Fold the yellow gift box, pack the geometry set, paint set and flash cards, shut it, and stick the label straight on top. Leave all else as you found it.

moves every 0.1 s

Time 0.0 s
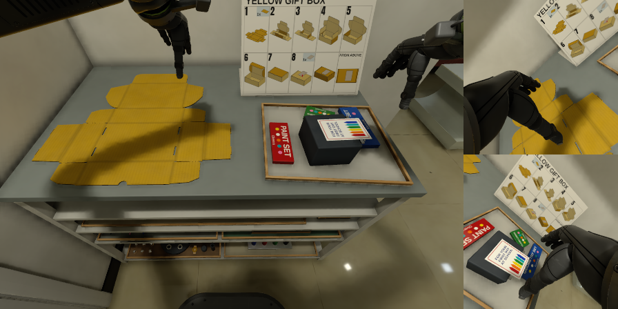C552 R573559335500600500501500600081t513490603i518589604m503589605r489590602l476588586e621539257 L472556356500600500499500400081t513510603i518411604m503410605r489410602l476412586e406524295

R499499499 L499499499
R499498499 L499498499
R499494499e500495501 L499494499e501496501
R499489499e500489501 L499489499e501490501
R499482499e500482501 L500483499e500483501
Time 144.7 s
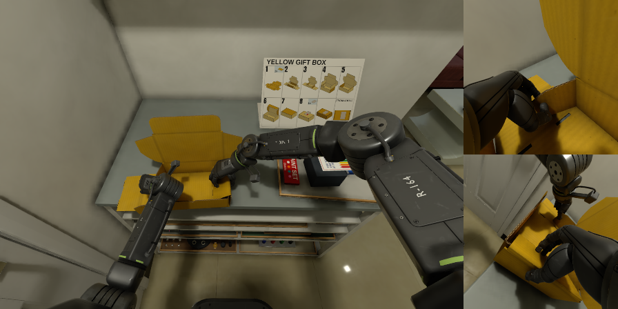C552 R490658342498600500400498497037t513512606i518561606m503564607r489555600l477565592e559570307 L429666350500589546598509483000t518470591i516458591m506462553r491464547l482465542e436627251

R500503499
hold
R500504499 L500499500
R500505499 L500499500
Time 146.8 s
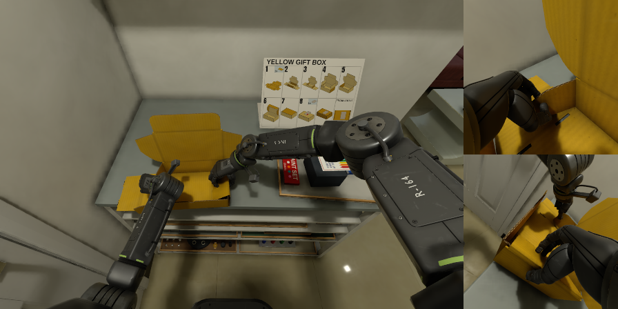C552 R490659342499600500400499498032t513514605i517558606m503561606r489558601l476560592e558570307 L429666350499589546598509483000t517469591i516458592m506462553r491464547l482465542e436627251

Rt501510498i500493498m500496499l501494500
Rt501510498i500493498m500496499l501496500
Rt501511498i500492498m500496499
Rt500509498i500495499m500498499
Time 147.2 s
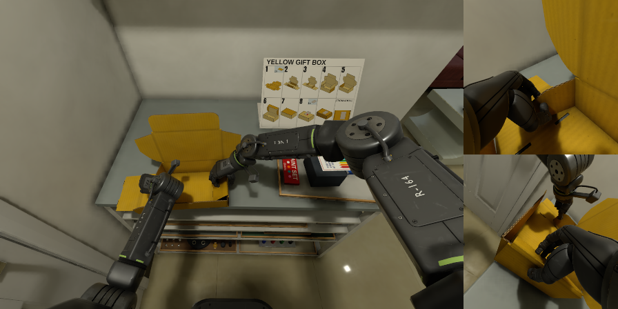C552 R490659342499600500400499498027t513517604i517556605m503558605r490559602l477554592e558570307 L429666350499589546598509483000t517469591i516458592m506462553r491464547l482465542e436627251

Rt500506500i500496500m500499500
Rt500504500i500498500
Rt500503500
Rt500503499
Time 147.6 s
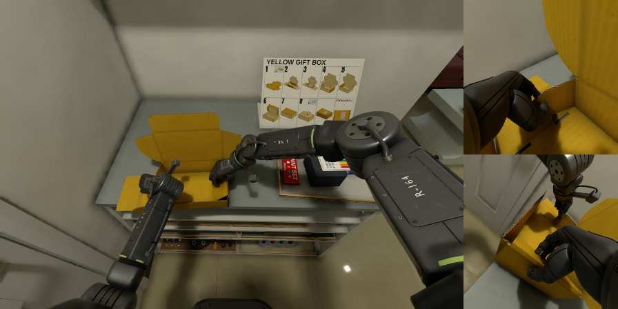C552 R489659342499600500400499498027t513516605i517555605m503557605r490559602l477553592e558570307 L429666350499589546598509483000t517469591i516458592m506462553r491464547l482465542e436627251

Rt500502499i500498499m500501500
R500499498
Ri500499500r500501500
hold
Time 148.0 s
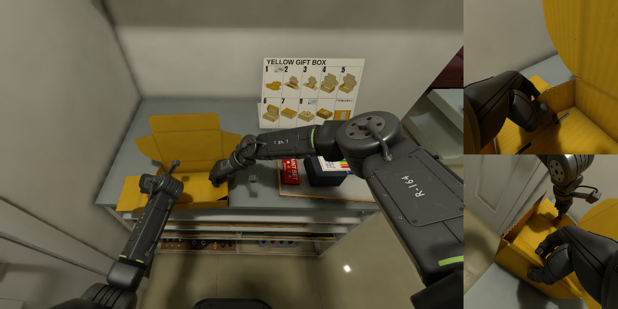C552 R489658342499600500400499498029t513516604i518556605m503558605r490559602l477553592e558570307 L429666350499589546598509483000t517469591i516458592m506462553r491464547l482465542e436627251

Rt500502500
hold
Rr500501500
Rt499495500i500499500r500499500l500506500
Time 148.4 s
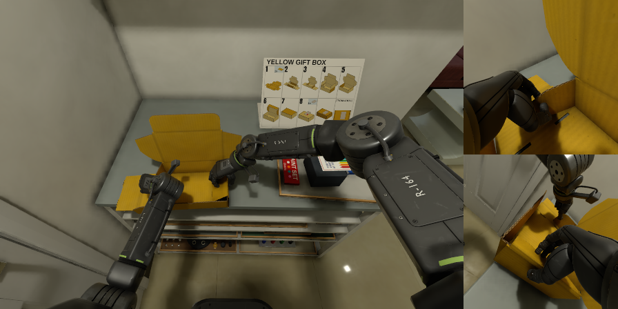C552 R489658342499600500400499498029t513515605i518556606m503558605r490560602l477553592e558570307 L429666350499589546598509483000t517469591i516458592m506462553r491464547l482465542e436627251

Rt497482500i500501500r500499500l501511500
Rt497482500i500499500l501511500
Rt497480498i500499500r500501500l502511499
Rt497482495i500499500r500501500l500511499
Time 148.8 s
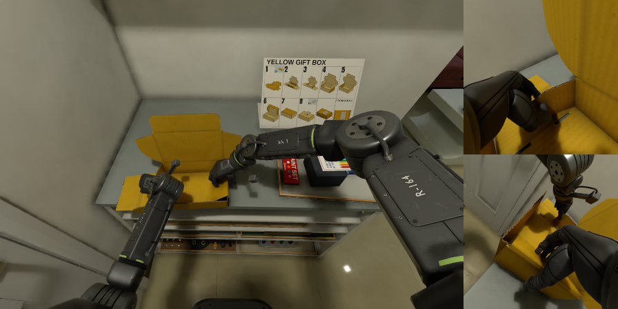C552 R489658342499600500400499498048t510497605i517557606m503558605r490559602l478565592e558570307 L429666350499589546598509483000t517469591i516458592m506462553r491464547l482465542e436627251

Rt498483494l498510498
Rt498487494l497510498
Rl497510497
Rl498510496
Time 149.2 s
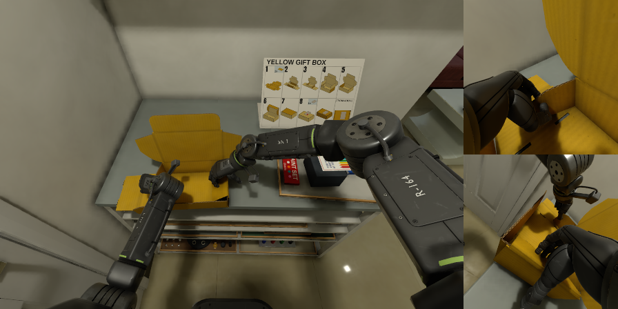C552 R489658342499600500400499498066t507479598i517557606m503558605r490560602l476578589e558570307 L429666350499589546598509483000t517469591i516458592m506462553r491464547l482465542e436627251

Rt500499500l498510496 Lt501484489
Rt500500501l498509495
Rl497509495
Rt500496498l498508494
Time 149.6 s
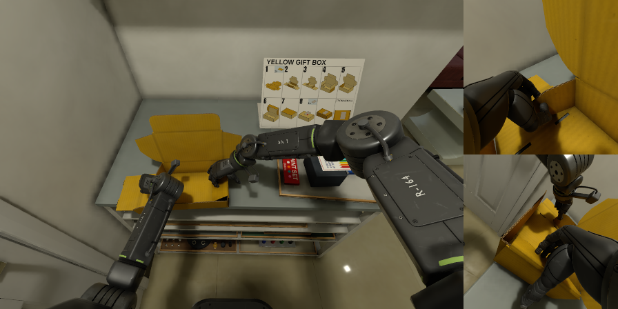C552 R489658342499600500400499498062t507483600i517557606m503558605r490560602l473589585e558570307 L429666350499589546598509483000t517470591i516458592m506462553r491464547l482465542e436627251

Rl498508494
Rl498506495
Rl498506494
Re492492502
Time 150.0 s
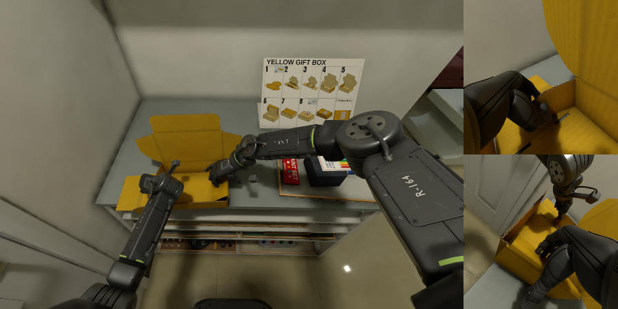C552 R489658342499600500400499498066t507479598i517557606m503558605r490560602l470599577e558570307 L429666350499589546598509483000t518470591i516458592m506462553r491464547l482465542e436627251

Re486487504
Re482483505
Re481484504
Re482486503
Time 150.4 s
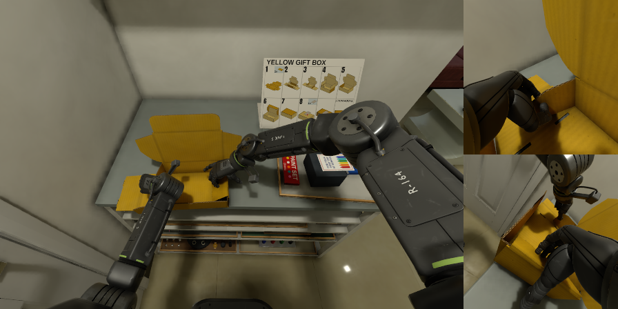C552 R489659342499600500400499498066t507479598i517557606m503558605r490560602l469601574e554565309 L429666350499589546598509483000t518470591i516458592m506462553r491464547l482465542e436627251

Re480485502
R500500498500502499500
R499502494500508499500
R498503490500515499500
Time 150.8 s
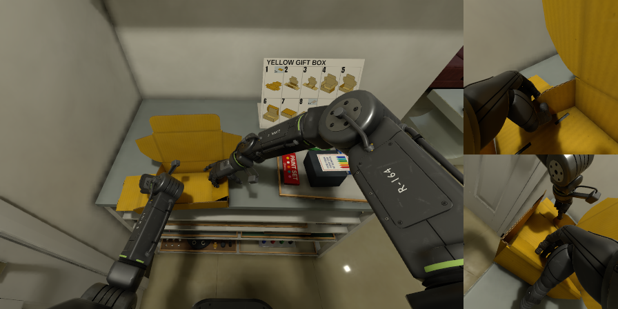C552 R489659342499600500400499500066t507479598i517556606m503559605r490560602l469601574e549561309 L429666350499589546598509483000t517470591i516458592m506462553r491464547l482465542e436627251

R498504485500519499500
R497503485500521499500
R497502485500521498500
R496501486499521498500
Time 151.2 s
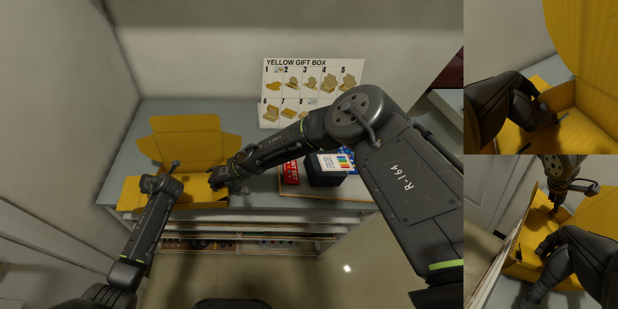C552 R488660338500600500402500520067t507478598i517556606m503560605r490560602l469601574e551558310 L429666350499589546598509483000t518470591i516458592m506462553r491464547l482465542e436627251

R496500486499521498500
R496500487499521499500
R496500489499521499500
R496500492499521498500r500499500
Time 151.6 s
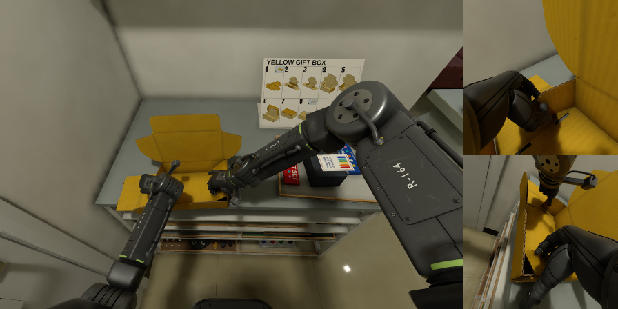C552 R487660333502600499411502546067t507478598i517556606m503559605r490562602l469601574e551557310 L429666350499589546598509483000t517470591i516458592m506462553r491464547l482465542e436627251

R495499494499521498500
R494499496499521497500e490501500
R494499498498521497500e492504500
R495500501497521497500e495508499 Le499500502
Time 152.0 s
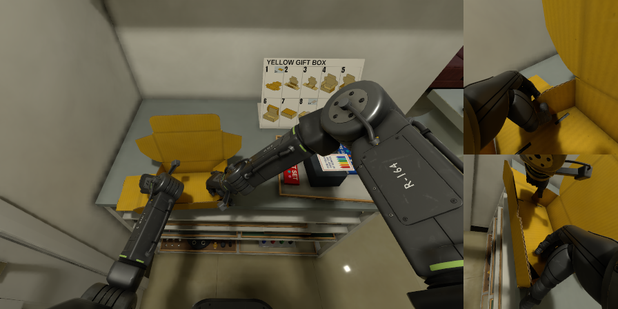C552 R485660332504600496425506566066t507478598i517556606m503559605r490562602l469601574e548557310 L429666350500589546598509483000t517470591i516458592m506462553r491464547l482465542e436627251

R495499502497521498500e498510499
R496499503498519498500e498512499
R497500501499513499500e499509499
hold
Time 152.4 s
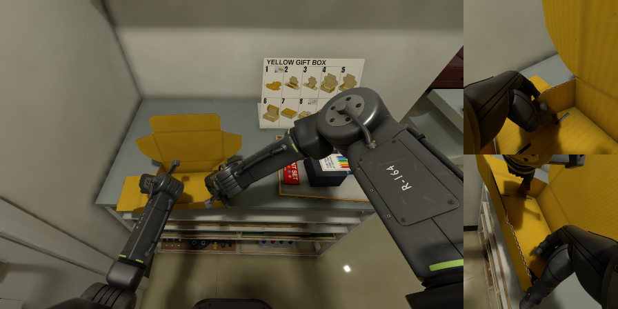C552 R483659333505600493440509580066t507478598i517556606m503559605r490561602l469601574e548560309 L429666350500589546598509483000t517470591i516458592m506462553r491464547l482465542e436627251

R500500500500502500500
hold
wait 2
Rt500508504
Rt502516506
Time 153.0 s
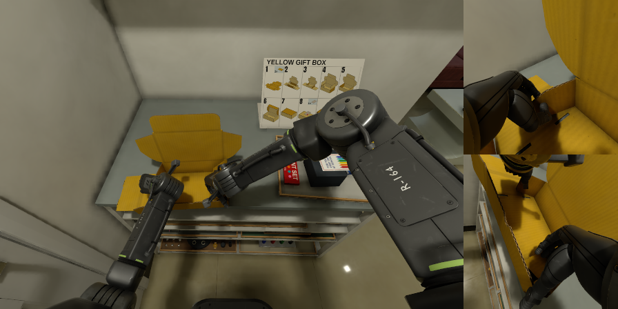C552 R483660333505600492443509582065t507479598i517556606m503559605r490561602l469601574e548561309 L429666350500589546598509483000t517470591i516458592m506462553r491464547l482465542e436627251

Rt502517506
Rt503517504
Rt503520502
Rt504522501
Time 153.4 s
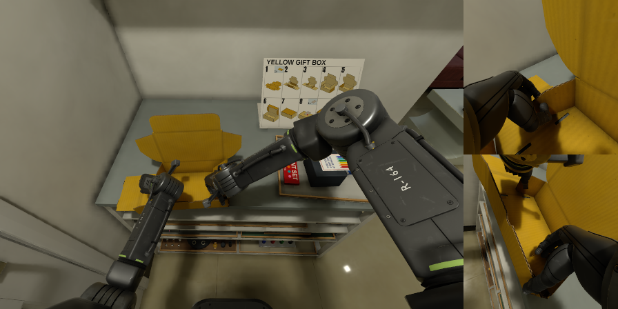C552 R483660333505600492443509582045t510499605i517556606m503559605r490560602l469601574e547561309 L429666350499589546598509483000t517470591i516458592m506462553r491464547l482465542e436627251

Rt505523499
Rt504522496
Rt503517495
Rt501509496
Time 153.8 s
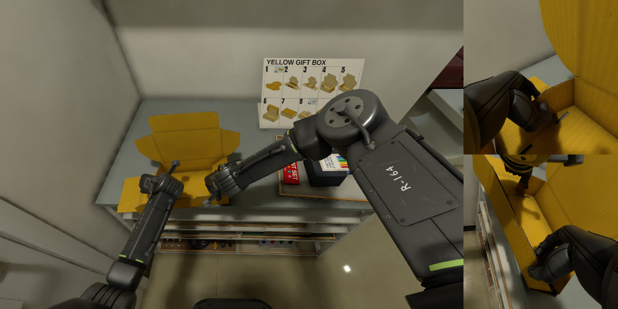C552 R483660333505600492443509582022t515523602i517556606m503559605r490561602l469601574e548561309 L429666350499589546598509483000t518469591i516458591m506462553r491464547l482465542e436627251

hold
hold
R499500499499500501500e502504500
R498501499498500503500e507507499
R497502499497500504500e507510499
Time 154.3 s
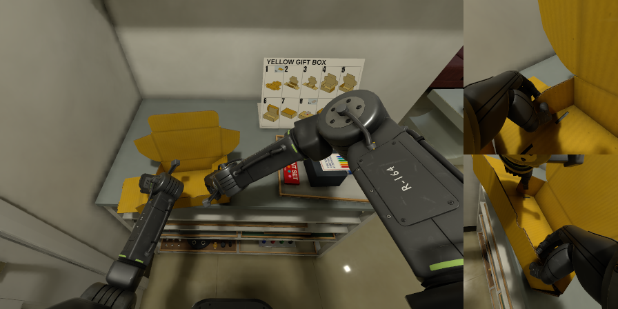C552 R483659333504600492443509582019t516525601i517556606m503559605r490560602l469601574e548561309 L429666350500589546598509483000t518469591i516458591m506462553r491464547l482465542e436627251

R498502500497500504500t497485504e509511498
R499504499497499503500t496482504
R500505500497499502500t497483503e507510498
R501506500497499502500t499493501e507510498
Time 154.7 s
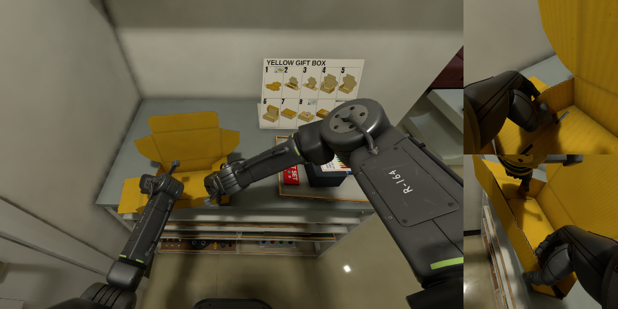C552 R482661333501599488442510581035t512509605i517556606m503559605r490560601l469601574e551565309 L429667350499589546598509483000t518469591i516458591m506462553r491464547l482465542e436627251

R500498499501500500500t500501500e500498500 L500499499t502484490
hold
hold
L500500499
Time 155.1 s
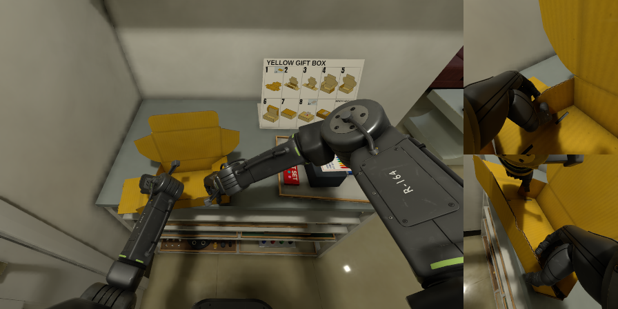C552 R482661333501599489442509581035t513510605i517556606m503559605r490560602l469601574e551565309 L429667350500589546598509483000t518470591i516458591m506462553r491464547l482465542e436627251

Rt500501500
hold
R502501500499500500500
R502502500498500501500e504505499
R502503500e505508499
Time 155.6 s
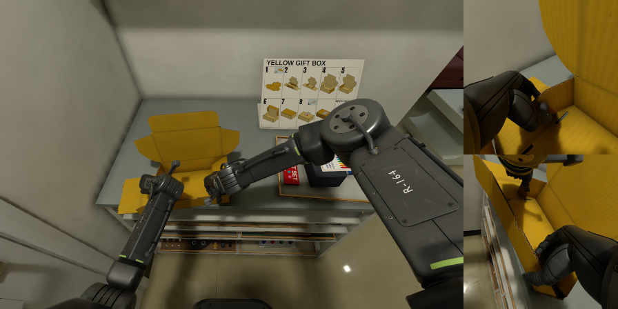C552 R482661333501599488442510581034t513511605i517556606m503559605r490560602l469601574e551565309 L429667350500589546598509483000t518470591i516458591m506462553r491464547l482465542e436627251

R502504500498499501500e507510498
Re503507499
hold
hold
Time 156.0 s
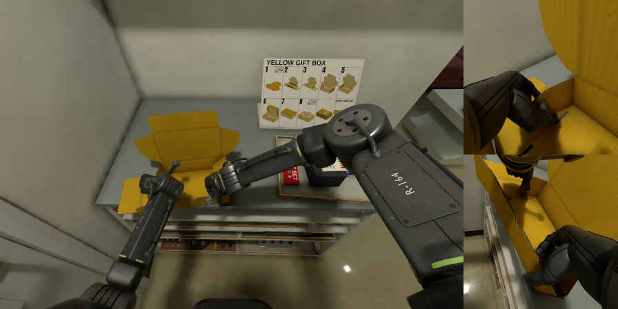C552 R482662333500599486441511580034t513511605i517556606m503559605r490560602l469601574e552567308 L429666350499589546598509483000t518470591i516458591m506462553r491464547l482465542e435627251

hold
Rt500501500
Rt502514500
hold
hold
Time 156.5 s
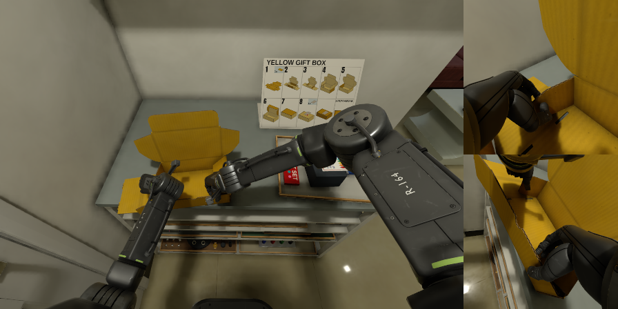C552 R482662333500599486441511580023t514521605i517556606m503559605r490560602l469601574e553567308 L429666350499589546598509483000t518470591i516458591m506462553r491464547l482465542e436627251

hold
Rt500506499
Rt500509499
hold
Rt500505499
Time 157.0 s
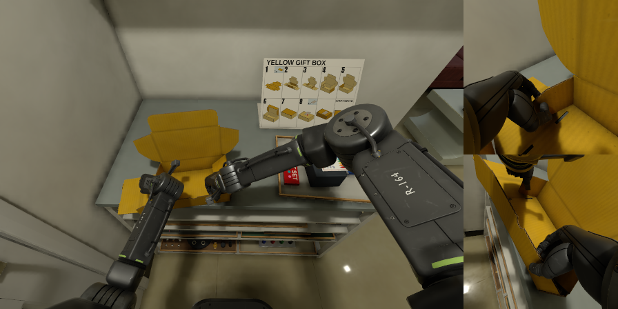C552 R482662333500599486441511580019t514526605i517556606m503559605r490560602l469601574e553567308 L429666350499589546598509483000t518470591i516458591m506462553r491464547l482465542e436627251

Rt500501499
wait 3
R501501500
R501502500e504507498
R501503500
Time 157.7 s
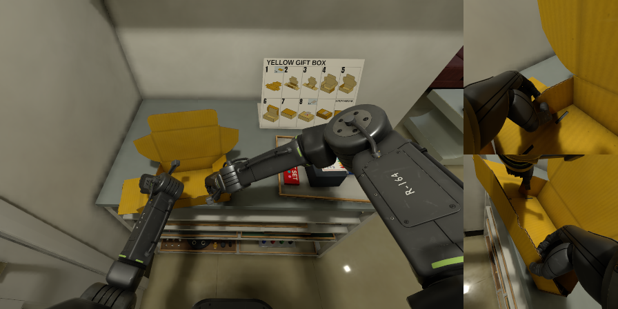C552 R482662333500599486441511580018t514527604i517556606m503559605r490560602l469601574e553568308 L429666350499589546598509483000t518470591i516458591m506462553r491464547l482465542e436627251

R501503500t500503499
R501504500e505510497
R501504500t500504499e505510497
hold
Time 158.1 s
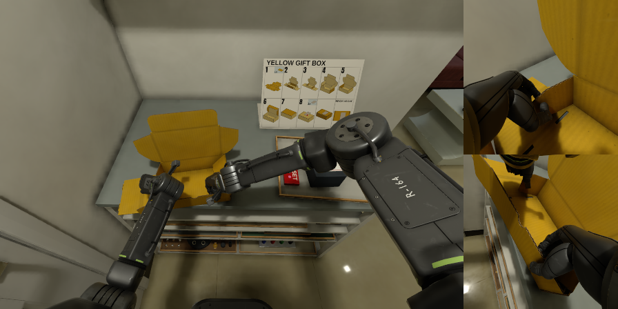C552 R483663333500599486441511580017t515528604i517556606m503559605r490560602l469601574e554571308 L429667350499589546598509483000t518470591i516458591m506462553r491464547l482465542e436627251

hold
hold
hold
R502501500500502499500
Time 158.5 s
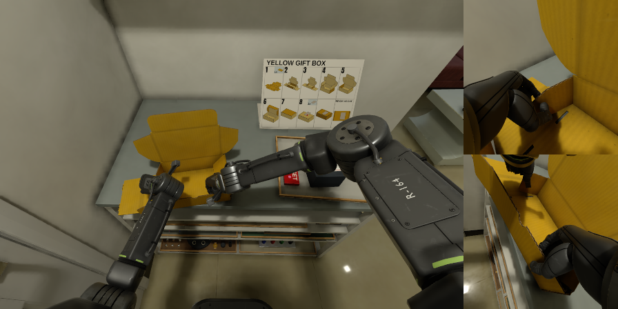C552 R483664334500599486441511580016t515529603i517556606m503559605r490560602l469601574e555572307 L429667350499589546598509483000t518470591i516458591m506462553r491464547l482465542e436627251

R503503500500503498500e501507498
R504504501501503496500e502510497
R505505501501502496500e502510497
R506504501502500495500e501508498
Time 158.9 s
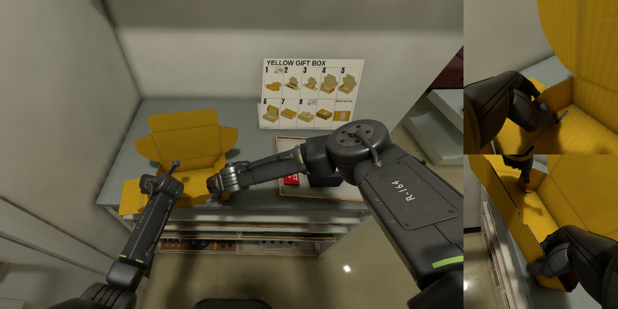C552 R484665334503599487444512582015t515530603i517556606m503559605r490561602l469601574e555574307 L429667350500589546598509483000t518470591i516458591m506462553r491464547l482465542e436627251

R506503500502498495500t500502500e502505498
R506502500502497494500t500503499e502504498
R506502499502496494500t500503499e500504499
R507501500502496494500e500503499
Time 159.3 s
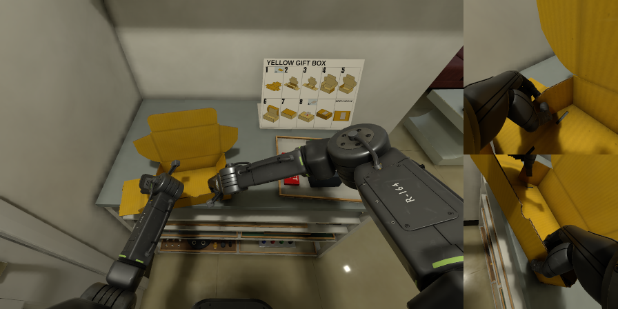C552 R486666334510599489442514580012t515532603i517556606m503559605r490561602l469601574e556576306 L429667350500589546598509483000t518470591i516458591m506462553r491464547l482465542e436627251

R499499499500501501500e499499500 L500499499
hold
hold
hold
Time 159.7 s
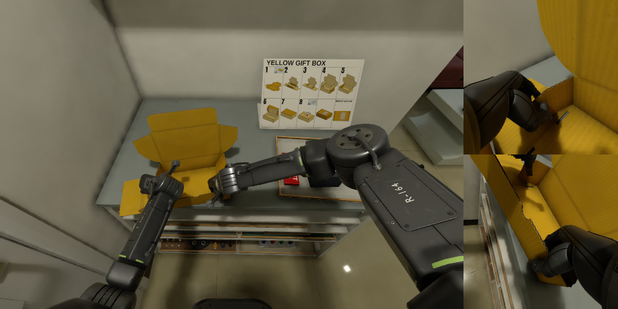C552 R486666334509599489443514581011t515533602i517556606m503559605r490561602l469601574e555576306 L429667350500589546598509483000t518470591i516458591m506462553r491464547l482465542e436627251

Rt500502500
hold
R501500499500499500500
R502500499501497499500t500503499e502503499
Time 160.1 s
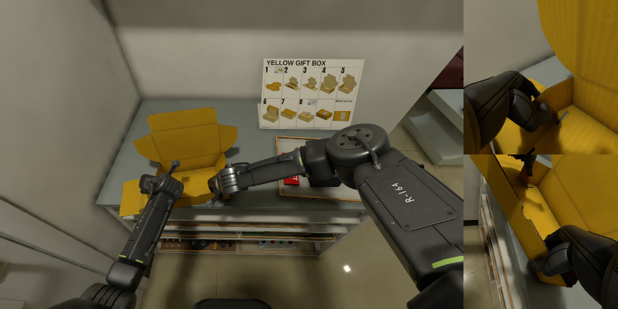C552 R485666334509599489442514580011t515534603i517556606m503559605r490561602l469601574e555576306 L429667350499589546598509483000t518470591i516458591m506462553r491464547l482465542e436627251

R504501499502496497500t500504498e502503499
R506501499502496495500t500505498e503505498
R507500500502496494500e501504499
R507500500502496494500t500505499e503505498
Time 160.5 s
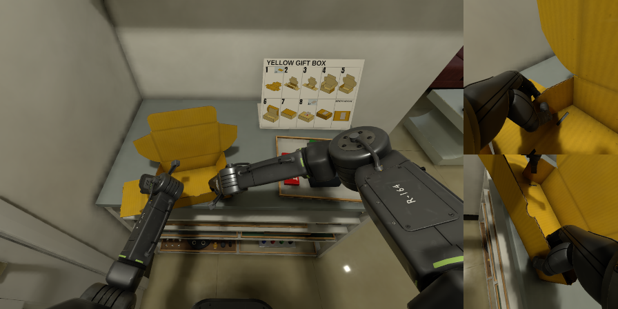C552 R487666334514599492439515578007t515538601i517557606m503559605r490561602l469601574e556577306 L429666350500589546598509483000t518470591i516458591m506462553r491464547l482465542e436627251

R507499500503496494500e502504499
R507499500503496494500e501503499
R506499500t500501500i500498500e501502499
R504500499501498497500e501502499
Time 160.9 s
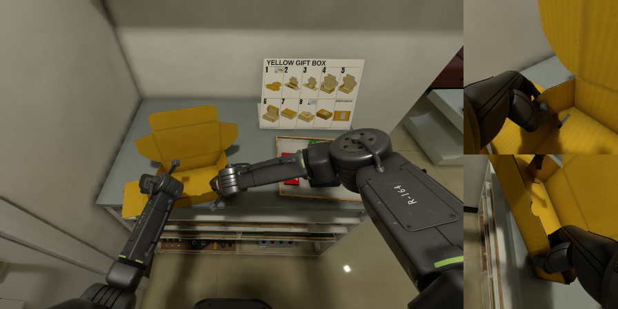C552 R489666335521598496437517576005t516540601i518558606m503559605r490561602l469601574e557578305 L429666350500589546598509483000t518470590i516458591m506462553r491464547l482465542e436627251

R502500499t500501499r500499500
Ri500496499
Rr499500500
hold
Rt498488504i500500501r501500500
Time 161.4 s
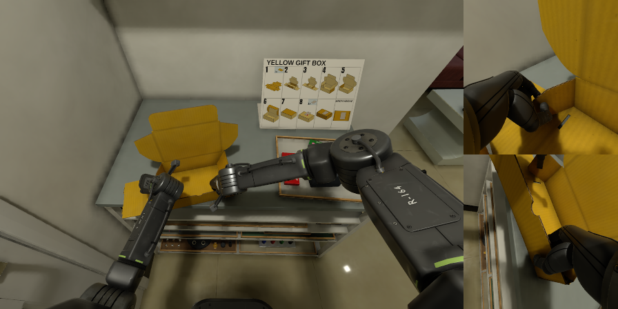C552 R489666335522598496436517575005t516541600i518558606m503559605r490561602l469601574e557578305 L429666350500589546598509483000t518470590i516458591m506462553r491464547l482465542e436627251

Rt498482503i500500501r501500500
Rt497479503i500499500
Rt496471502
Rt495470500r499500500
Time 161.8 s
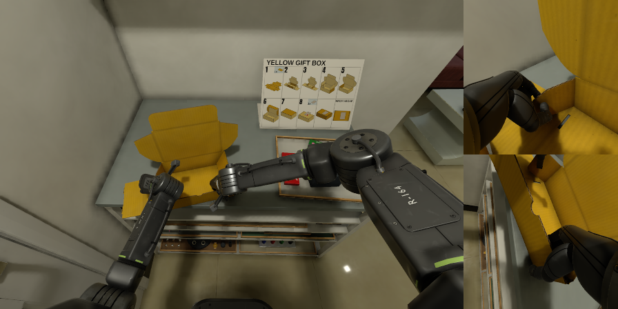C552 R489666335522598496436517575024t513522604i518559607m503559605r491561602l469601574e557578305 L429666350500589546598509483000t518470590i516458591m506462553r491464547l482465542e435627251

Rt496476499
Rt497481497
Rt498485497
Rt499488496
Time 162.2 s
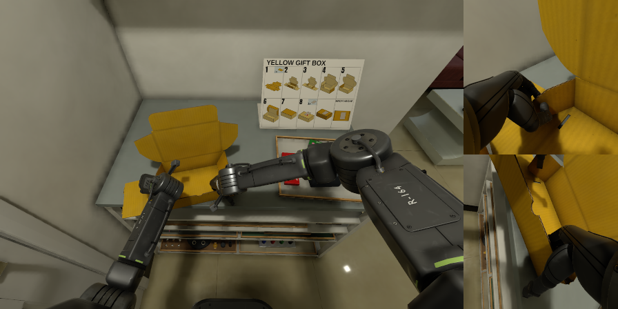C552 R489666335522598496436517575054t508492603i518559607m503559605r490561602l469601574e557578305 L429666350500589546598509483000t518470590i516458591m506462553r491464547l482465542e435627251

Rt499491496
hold
hold
R502499504500494503500t500499500e508502498
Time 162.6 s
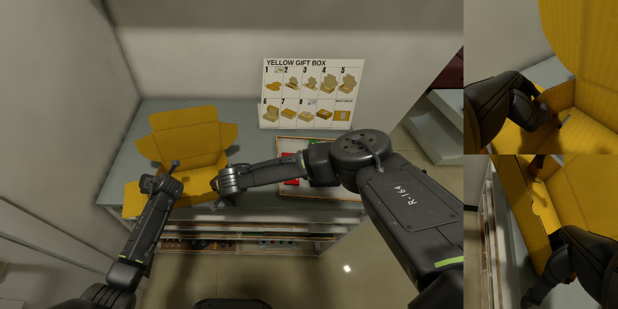C552 R489666335522598496436517575065t507481599i518559607m503559605r490561602l469601574e557578305 L429666350500589546598509483000t518470590i516458591m506462553r491464547l482465542e435627251

R503499509500488506500e513504497
R505498511500483507500e516501497
R506499509500480507500e512496500
R506499507500479506500
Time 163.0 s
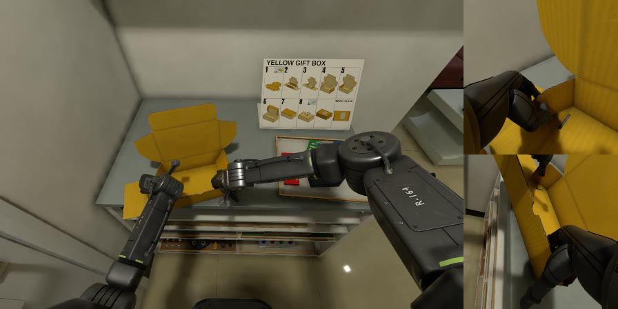C552 R490666338516599499424513564065t507481599i518558606m503559605r490561602l469601574e561578304 L429666350500589546598509483000t518470590i516458591m506462553r491464547l482465542e435627251

R506500506501479506500
R505499507501480506500e500487504
R505500507500480506500e497489504
R505499509500480506500e498495502
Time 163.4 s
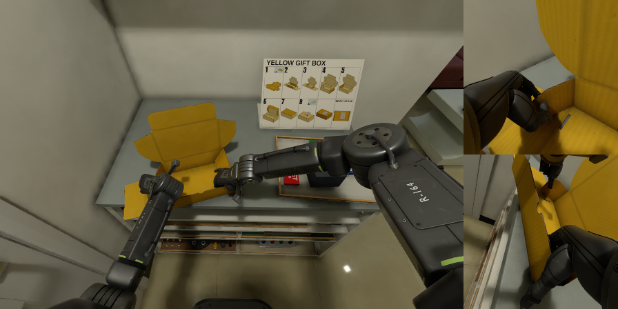C552 R492666340509600502410507544065t507481599i518558606m503559605r490562602l469601574e562574306 L429666350500589546598509483000t518470590i516458591m506462553r491464547l482465542e435627251

R504499510500480506500e505511496
R504499511500480506500
R504499510500480506500r500499500
R504500510499479506500
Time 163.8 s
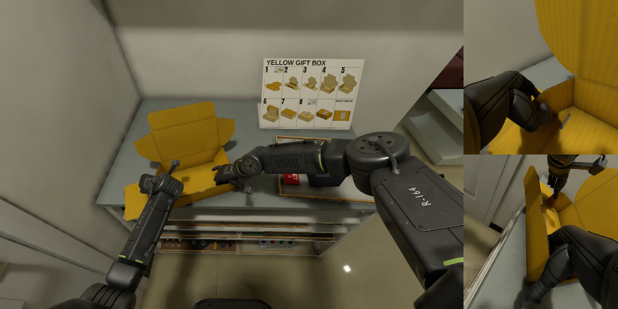C552 R493666344502600503402502522065t507481599i518558606m503559605r490562602l469601574e565580303 L429666350500589546598509483000t518470590i516458591m506462553r491464547l482465542e435627251

R503500510499479505500
R502500511498479505500
R500499512498479504500
R500499514498479504500 L500501500
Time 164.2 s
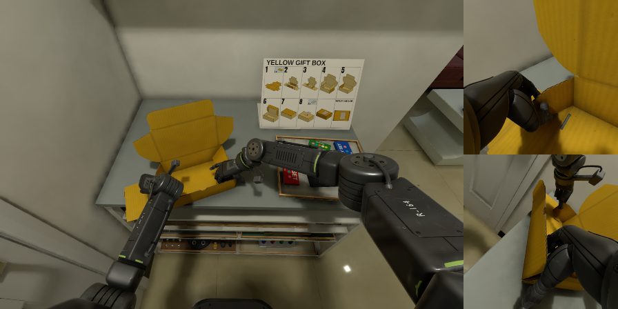C552 R494666347497600501400497501065t507481599i518558606m503559605r490561602l469601574e560589300 L429666350499589546598509483000t518470590i516458591m506462553r491464547l482465542e435627251

R500499512498481504500
R499499507499486503500
Rt501499500
Rt502499500
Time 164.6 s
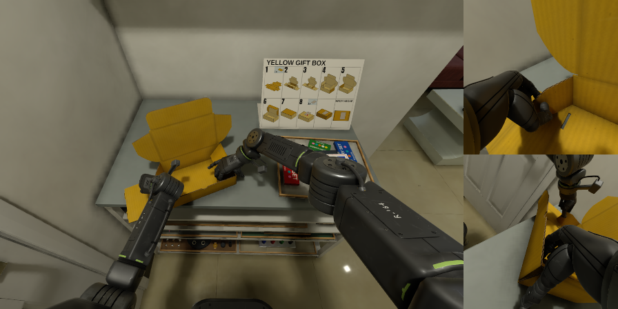C552 R493665351492600498402491480065t508481599i518558606m503559605r490561602l469601574e547590300 L429666350499589546598509483000t519470590i516458591m506462553r491464547l482465542e436627251

Rt503499500
R501500500t502497498
Rt502495497
hold
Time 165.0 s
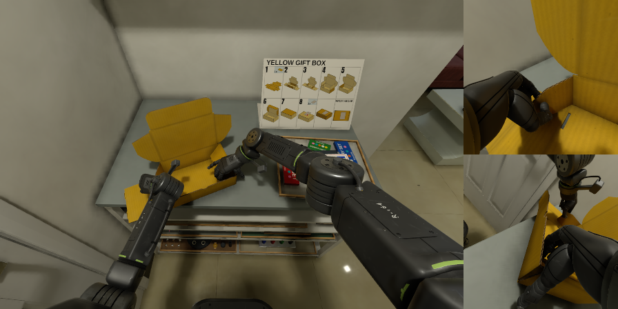C552 R493665351492600498402492480066t511479599i518558606m503559605r490561602l469601574e546590300 L429666350499589546598509483000t519470590i516458591m506462553r491464547l482465542e435627251

hold
R503496495500506498500
R504494491501512496500
R503493486500517495500e548489503
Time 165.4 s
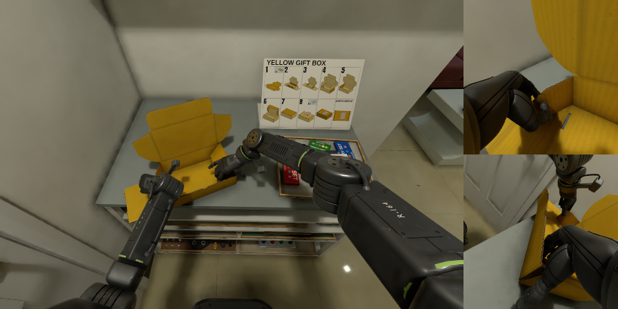C552 R494665351494600499401494485069t512477597i518558606m503560605r490561602l469601574e553590300 L429666350500589546598509483000t519470590i516458591m506462553r491464547l482465542e436627251

R500495482500519496500e539487503
R500499499500499500500e497501500 L500499499
hold
hold
